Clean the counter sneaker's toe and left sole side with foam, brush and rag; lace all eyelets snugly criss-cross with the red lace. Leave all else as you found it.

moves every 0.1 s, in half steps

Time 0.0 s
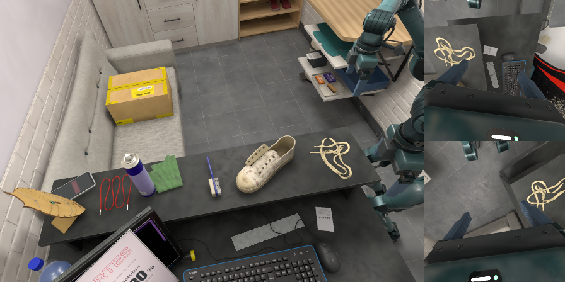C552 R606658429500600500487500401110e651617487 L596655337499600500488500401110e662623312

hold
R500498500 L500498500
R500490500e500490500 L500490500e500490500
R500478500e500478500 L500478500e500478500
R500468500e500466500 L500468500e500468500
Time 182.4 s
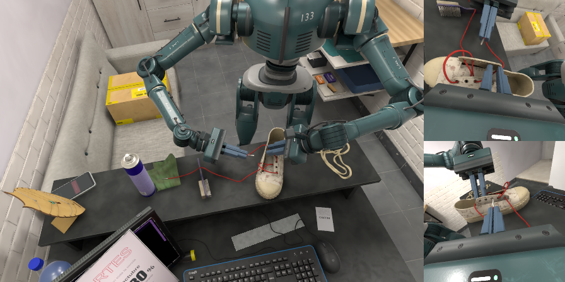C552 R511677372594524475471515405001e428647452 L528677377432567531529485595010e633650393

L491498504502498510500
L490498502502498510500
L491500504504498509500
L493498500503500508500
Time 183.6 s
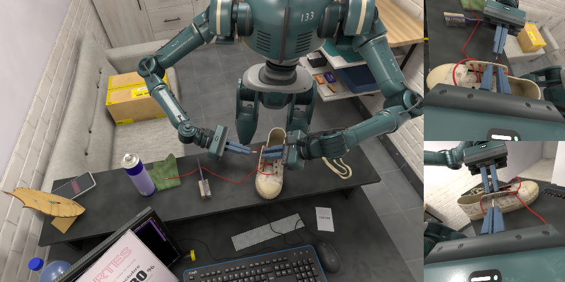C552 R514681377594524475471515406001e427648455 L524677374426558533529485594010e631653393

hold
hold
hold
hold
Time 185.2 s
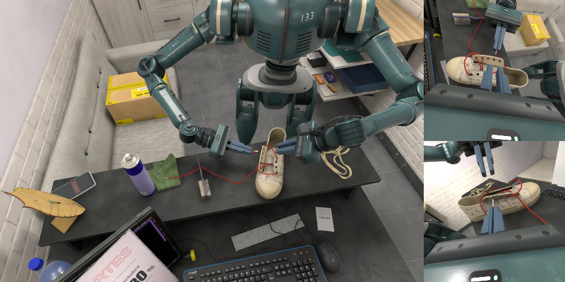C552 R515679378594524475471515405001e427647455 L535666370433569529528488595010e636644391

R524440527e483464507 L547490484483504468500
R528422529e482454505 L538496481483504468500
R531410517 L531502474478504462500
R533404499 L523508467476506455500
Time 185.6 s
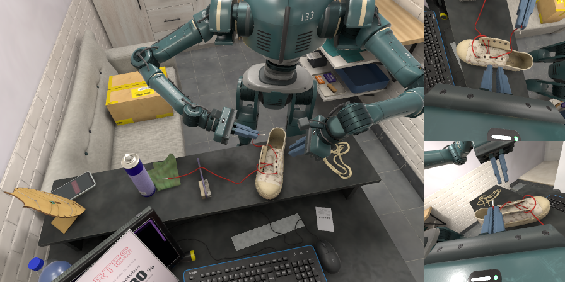C552 R521663383594524475471515406001e424639456 L544665365454587518528495596010e635635388

R532408483 L516510467480504460500
R524416468 L509508472483502468500
R505450441 L506504484490502482500
R484486417
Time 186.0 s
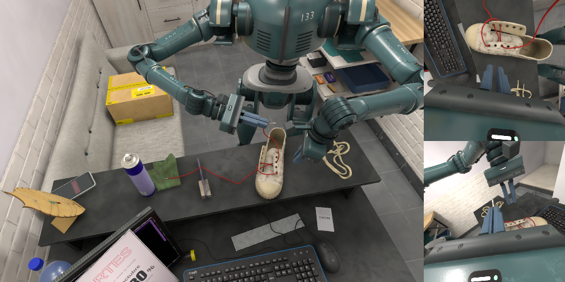C552 R526647378594524475471515405001e426632447 L546667360475596508530500596010e628628384

R471514413
R468532422e525516463
R467546445
R470556467
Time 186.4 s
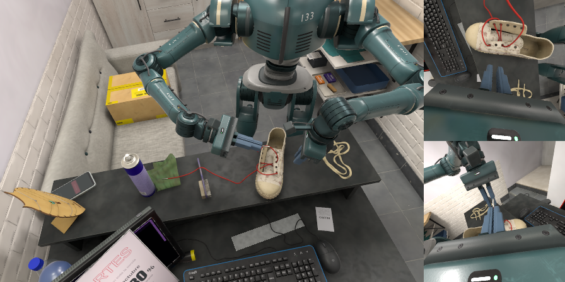C552 R520651361594524475471515405001e431636439 L546667359475597508530500595010e628629384

R470564482
R470564489
R475554493
R483540493
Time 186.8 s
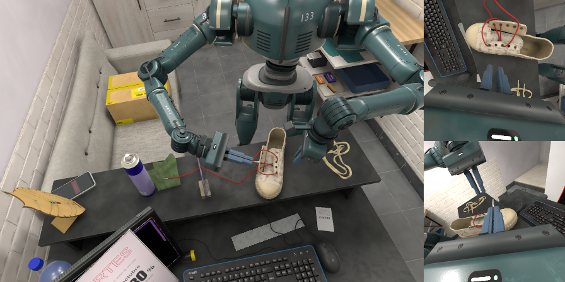C552 R513665357594524475471515405001e433643440 L546667359475597508530500595010e628629384

R491522497
hold
R500500500
hold
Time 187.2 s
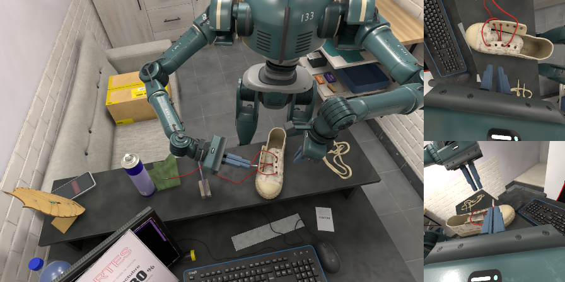C552 R512668356594524475471515405001e433644440 L546667359475597508530500595010e628629384

hold
hold
hold
hold
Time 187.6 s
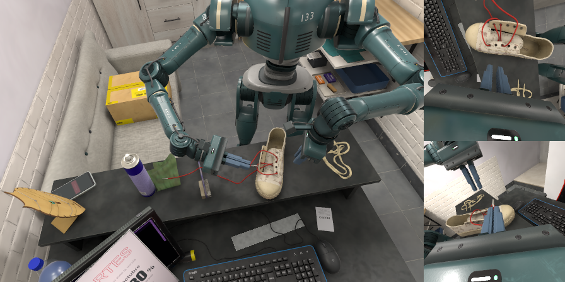C552 R512668356594524475471515405001e433644440 L546667359475597508530500595010e628629384

R501500497 L497500502499500498497
R501502487 L487504514498500494500
R503504476 L474508525498502490500
R502504472 L460510540496502483500
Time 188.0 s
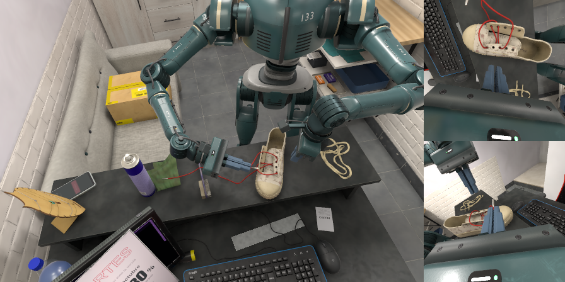C552 R512668354594524475471515405001e435645438 L544667361478597507530500595005e625628383

R500502476 L448512551492502478500
R499502488 L441514555493502476500
R501502497 L443516554493502476500
L461528539495500482500
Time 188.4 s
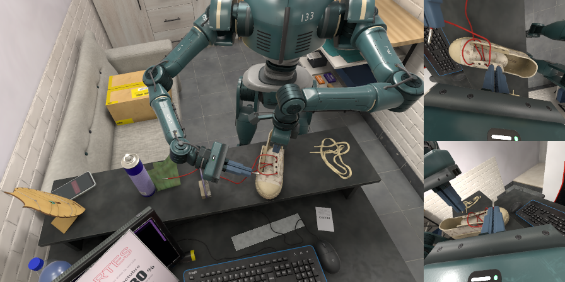C552 R512669350594524475471515405001e437645435 L532671374496600501532500595005e608626381

R500500500 L482542520
L495542506499500498500
L501532502
L506516498
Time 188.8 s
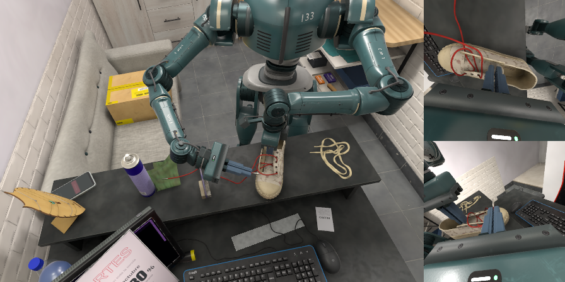C552 R512669350594524475471515405001e437645435 L529679376500600500531500595005e604629381

L514504495
L514496495
L508494497
L505492497
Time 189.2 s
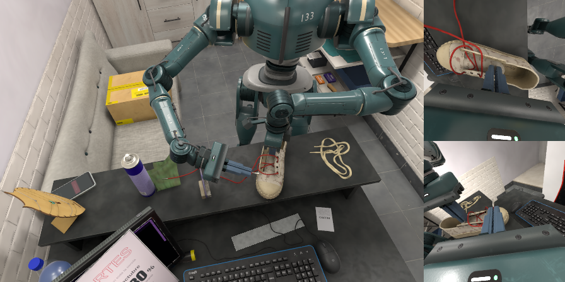C552 R512669350594524475471515405001e437645435 L531679376500600500531500595005e607629381

L507490495
L511490495
L514492495
L518494495
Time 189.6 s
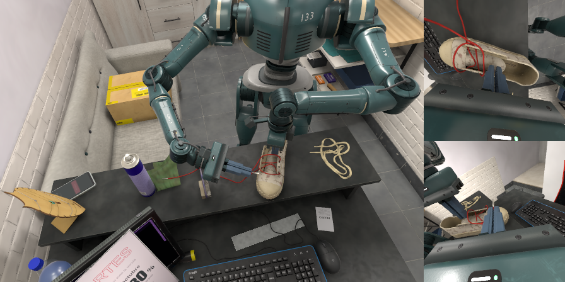C552 R512669350594524475471515405001e437645435 L533677375500600500531500595005e609628381

L520496494
L518498495
L515500497
L509502499
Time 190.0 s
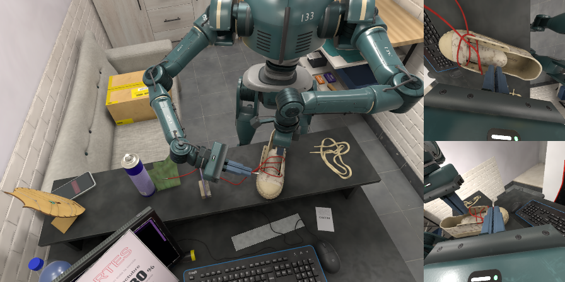C552 R512669350594524475471515405001e437645435 L537676374500600500531500595005e612628381

L503500501
L498486501
L496470498501500502505
L499464484504500509500
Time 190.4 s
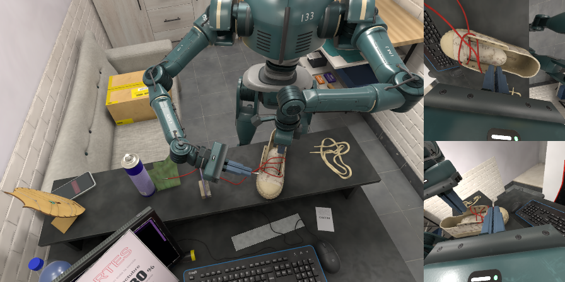C552 R512669350594524475471515405001e437645435 L537673374500600500531500595009e612626381

L503466469505500518500
L508470458507500524500
L510476454508500526500
L507482461509500523500
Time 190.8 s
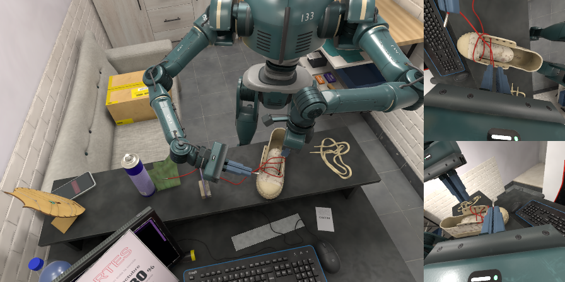C552 R512669350594524475471515405001e437645435 L538666366484599505532500595009e619626382

L504486471505500518500
L503492483
L501498494
L500502500500500500500
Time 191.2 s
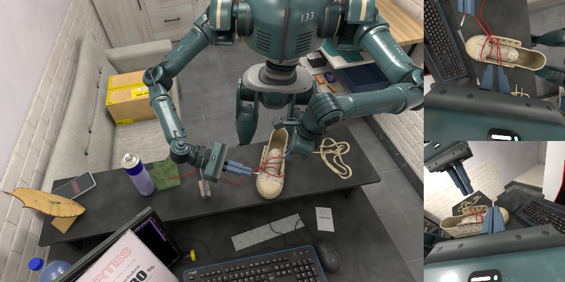C552 R512669350594524475471515405001e437645435 L539664361476597508532500595009e622627383

hold
L500500500
hold
hold
L493504517510498518500
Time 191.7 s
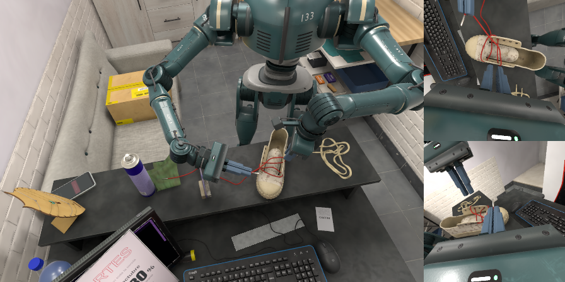C552 R512669350594524475471515405001e437645435 L539664361476597508532500595009e622627383

L485506535521498534500
L481508547527498547500
L478508552533496555500
L475510551534496557500
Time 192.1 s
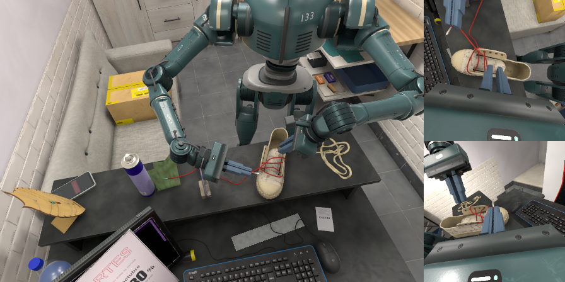C552 R512669350594524475471515405001e437645435 L535666371446581525531491595009e632639388

L474516543531496552500
L470532516520498532500
L468544488507500514500
L470542484
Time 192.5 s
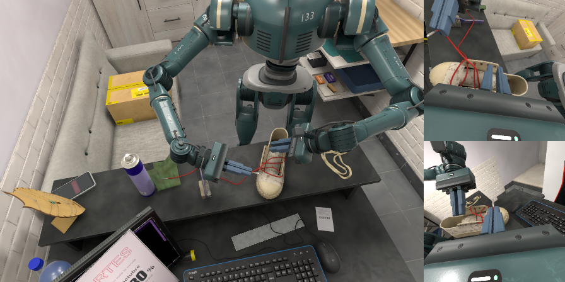C552 R512669350594524475471515405001e437645435 L529672375428559536533485593009e633652393

R499502503 L477532492
R499504523500502500500 L489518498
R497510548 L497506499
R495518574500504500500
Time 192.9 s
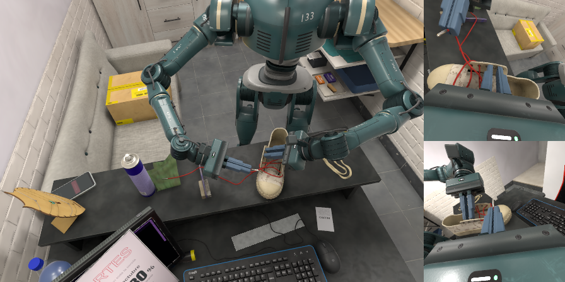C552 R512670355594524474470515406001e434645439 L526677374428559536534485593009e630653393

R495524588502506499500
R500532580
R505540567500502500500e480504548
R511538551
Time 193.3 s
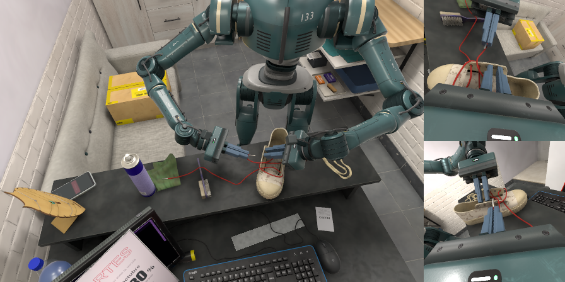C552 R512677372593524471467515407001e427646453 L526676374428559536534485593009e630653393

R515528539
R516516523
R515504507
R510498498
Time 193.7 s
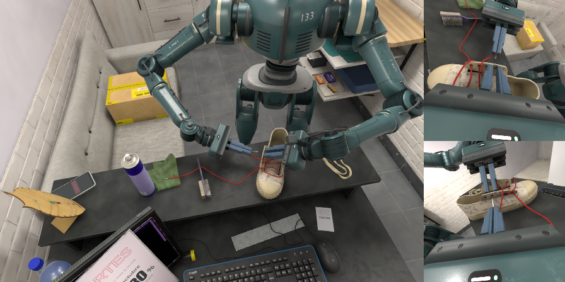C552 R515681378593524471467515407001e427648456 L526676374428559536533485593009e630653393

hold
R500500500
hold
hold
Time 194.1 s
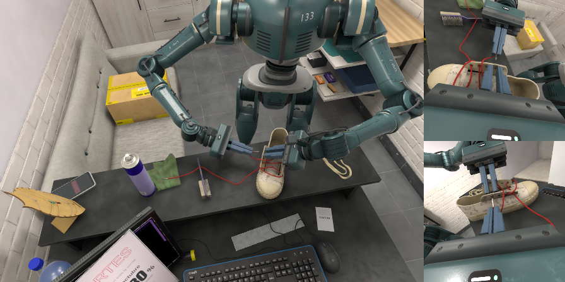C552 R516681378593524471467515407001e427648456 L526676374428559536533485593009e630653393

hold
hold
hold
hold
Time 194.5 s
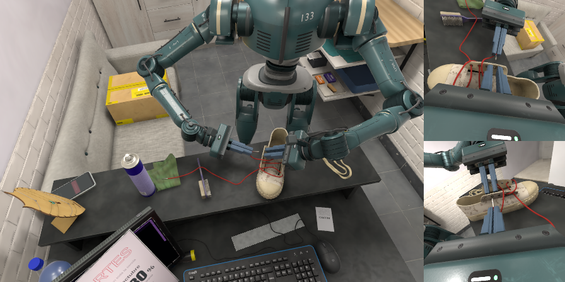C552 R516681378593524471467515407001e427648456 L526676374428559536533485593009e630653393

hold
R507508500
R514514500 L498500501
R516510499
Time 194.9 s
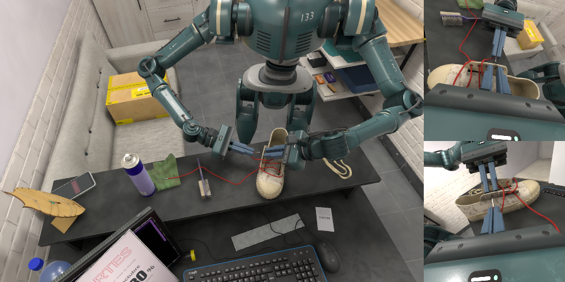C552 R517682377593524471467515407001e428649455 L526676374428559536533485593009e630653393

R512502496
R508496497
R505496497
R505498497
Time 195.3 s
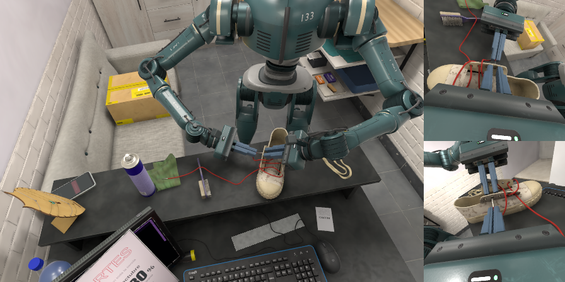C552 R519682377593524471467515407001e428649454 L526676374428559536533485593009e630653393

R505498497
R506496498
R506496498
R509496496
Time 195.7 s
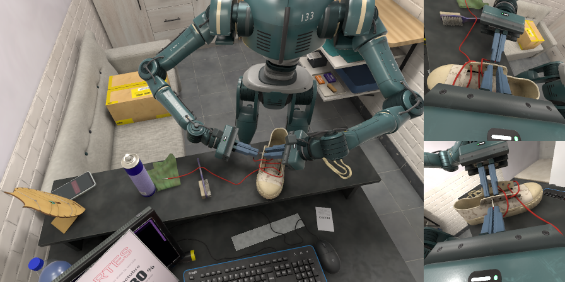C552 R521681376593524471467515407001e429649453 L526676374428559536533485593009e630653393

R511494495
R513494494
R514492493
R513494494
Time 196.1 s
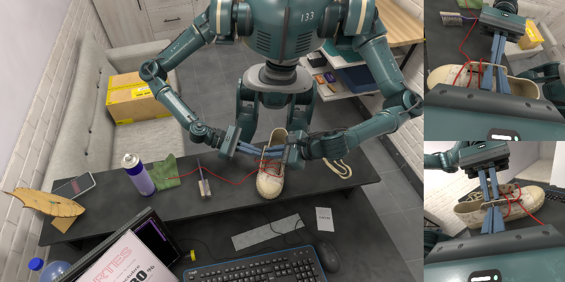C552 R523680375593524471467515407001e430649451 L526676374428559536533485593009e630653393

R508496497
hold
hold
R500500500 L500500500500500500491
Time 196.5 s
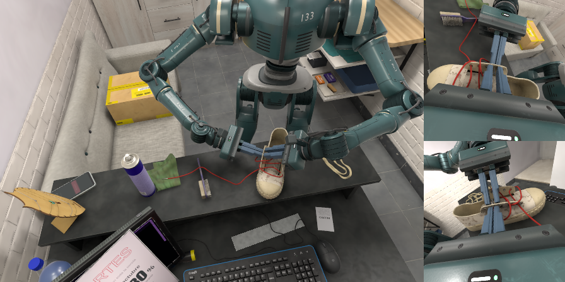C552 R524679374593524471467515407001e430649450 L526676374428559536533485593009e630653393

hold
hold
hold
hold
hold
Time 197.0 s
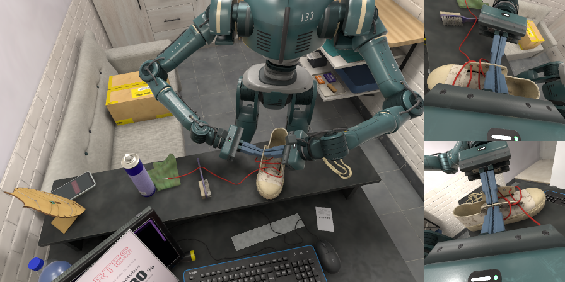C552 R524679374593524471467515407001e430649450 L526676374428559536533485593002e630653393

R500500500500500500513
hold
hold
hold
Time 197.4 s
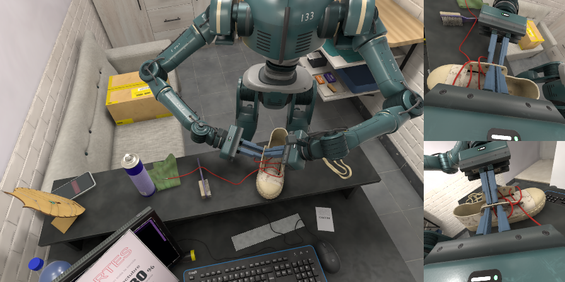C552 R524679374593524471467515407014e430649450 L526676374428559536533485593002e630653393

hold
hold
hold
hold
R497492502
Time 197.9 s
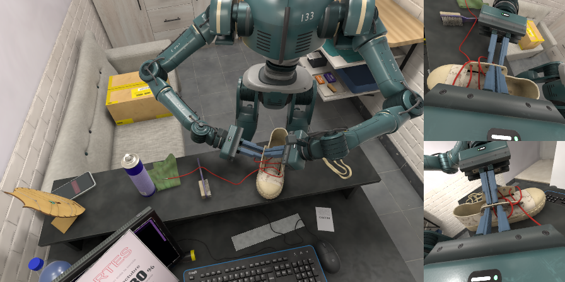C552 R524679374593524471467515407014e430649450 L526676374428559536533485593002e630653393

R488476508
R494466516
R514466527
R527474525
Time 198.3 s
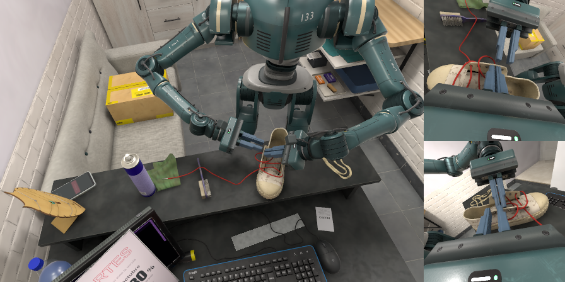C552 R525673379593524471467515407014e427645452 L526676374428559536534485593002e630653393

R529486517
R522498507
R511506502
R504506499
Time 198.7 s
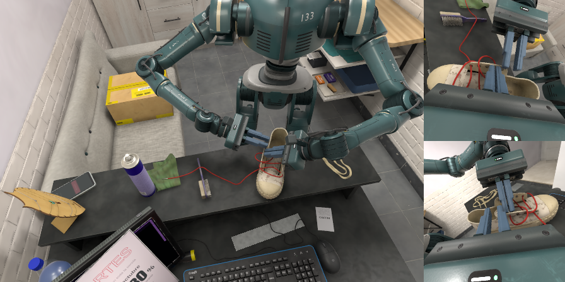C552 R529672380593524471467515407014e428645451 L526676374428559536533485593002e630653393

R502504499
R502506499 L503498498
L511494495
L516488491504498499500
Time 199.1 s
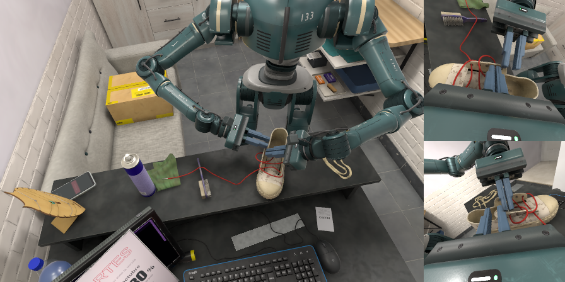C552 R529672380593524471467515407014e428645451 L526676373428559535533485593002e630653393

L518482490512496496500
L514474493525492495500
L509462496543486492500
L506456498556480490500
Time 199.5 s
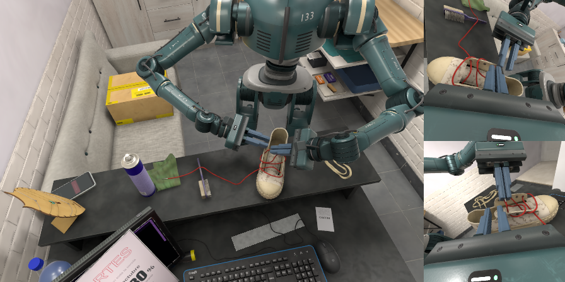C552 R529672380593524471467515407014e428645451 L530669372428553543524461589002e631651392

L508456497561480487500
L514472500562480488500
L524494503562480488500
L532510504562478488500
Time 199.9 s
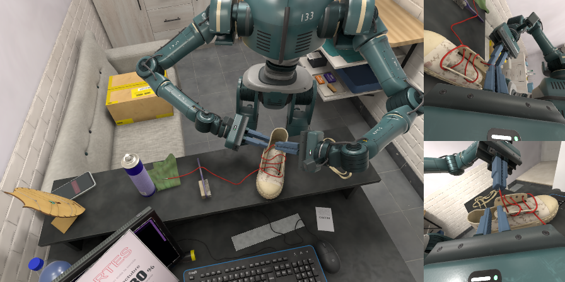C552 R529672380593524471467515407014e428645451 L533664372425540553509427567002e631651392

L533514506562478488500e530512518
L532514504562478488500
L533514502562480488500
L528514502555484488500
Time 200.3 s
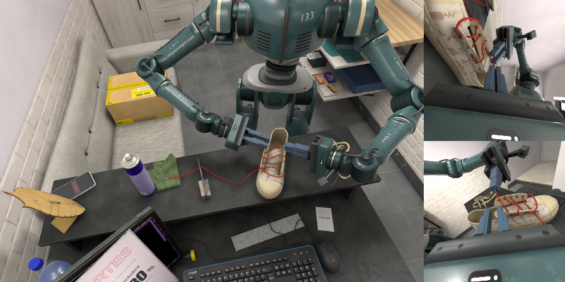C552 R529672380593524471467515407014e428645451 L540667373419522555492404527002e638654397

L521510502543486492500
R499496498500500500530 L513506501527490493500
R499482496497500499500 L506502498510496498500
R505468489491502497500 L502500499
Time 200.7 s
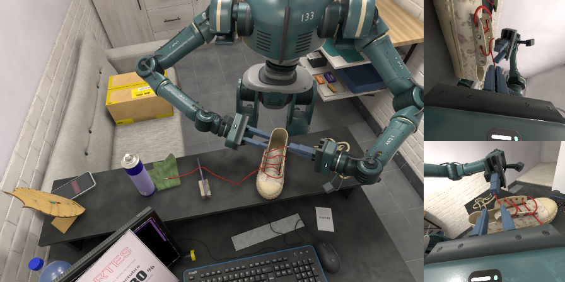C552 R529671380593523471467514407027e428645450 L543668373416514553486401504002e641656400

R515464483481502494500
R528466478478502493500
R537474477481502494500
R538484481487502495500
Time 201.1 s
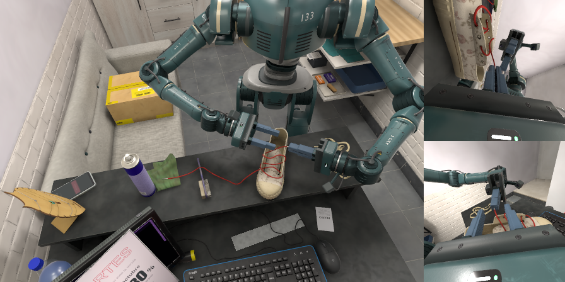C552 R536663375593514467466502406044e431648447 L543668373416514553487401504002e641656400

R534494486493500497500
R523498491
hold
hold
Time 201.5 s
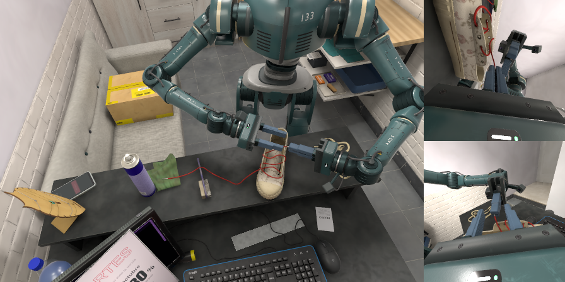C552 R540663373593513466466500406044e434650444 L543668373416514553487401505002e641656400

hold
hold
hold
hold
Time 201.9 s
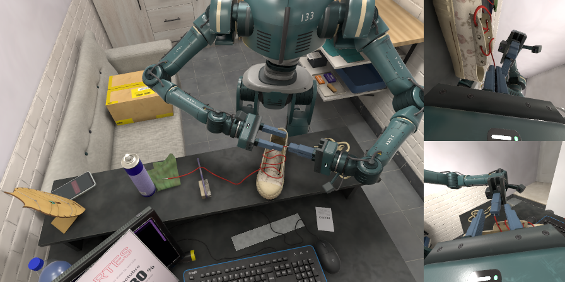C552 R539663373593513466466500406044e434650444 L543668373416514553487401505002e641656400

hold
hold
hold
hold
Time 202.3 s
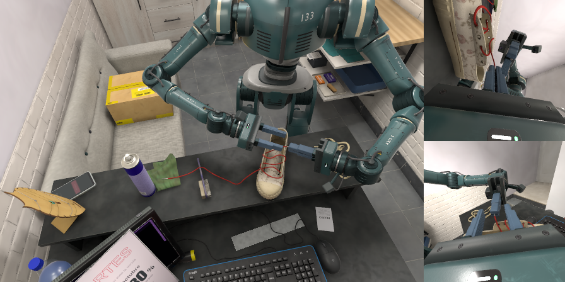C552 R539663373593513466466500406044e434650444 L543668373416514553487401505002e641656400

R507496500502494510467e497460475
R514492500506490520500
R516490499507490524500
R513494501508490522500
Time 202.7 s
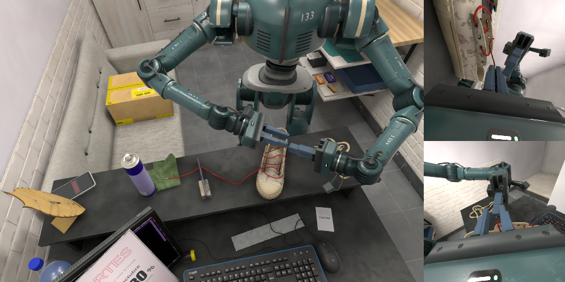C552 R542662373593525472471500404023e434638437 L543668373416514553487401505002e641655400

R506494501505494514500
hold
hold
R500504500
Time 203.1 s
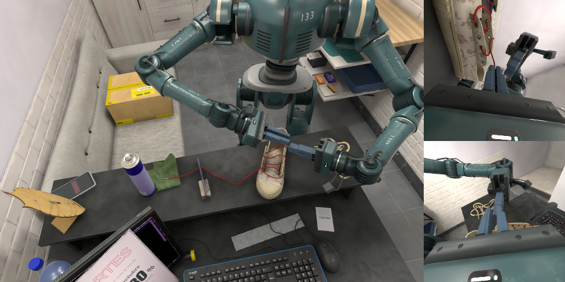C552 R542661373592531475474500404011e434633434 L543668373416514553487401505002e641655400

R500514500
R500524500
R498528501
R498528501
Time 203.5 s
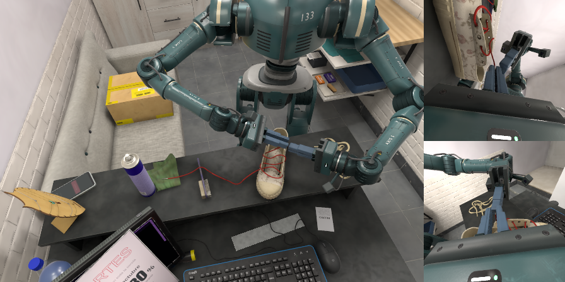C552 R542666373592531475474500403011e434636434 L543668373416514553487401505002e641655400

R498524501
R500518500
R500510500
hold
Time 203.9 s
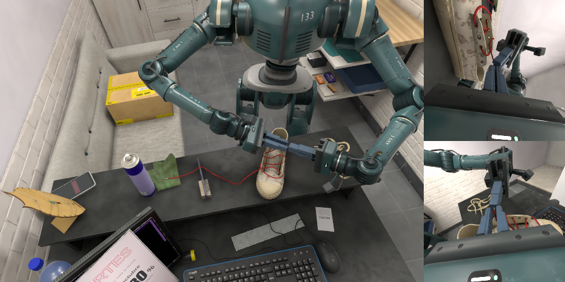C552 R542669373592531475474500403011e435639435 L543668373416514553487401505002e641655400

hold
R500500500500500500489
hold
hold
hold
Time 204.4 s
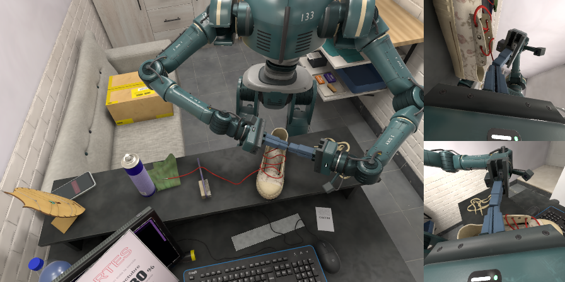C552 R542669373592531475474500403001e435639435 L543668373416514553487401505002e641655400

hold
hold
L500500500500500500512
hold
hold
